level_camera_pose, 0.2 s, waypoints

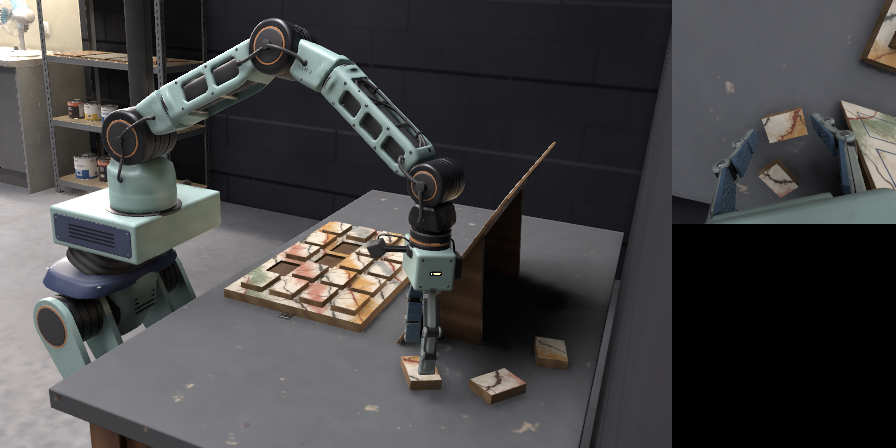R 158 542 952, -1 100 0, -11 0 99, 91. Base. Camera 599, 1 33 94, 100 -4 0
R539636488499600500489500599091 B500500500

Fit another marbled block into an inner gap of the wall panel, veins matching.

R540638488
